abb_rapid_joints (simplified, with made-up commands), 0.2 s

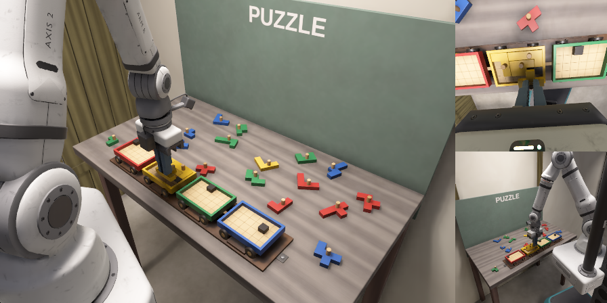R joints -41 26 137 0 18 26, 328 234 82, 0 0 -100, 25 -97 0, 8. Torso joints 434. Base. Camera 115 -399 589, 43 69 -58, 84 -55 -3
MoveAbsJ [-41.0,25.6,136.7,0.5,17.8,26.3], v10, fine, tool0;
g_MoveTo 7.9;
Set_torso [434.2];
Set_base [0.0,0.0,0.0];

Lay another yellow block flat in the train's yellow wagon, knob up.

MoveAbsJ [-40.9,26.6,136.7,0.5,16.8,26.2], v30, fine, tool0;
g_MoveTo 0.0;
Set_base [-0.1,0.0,0.0];
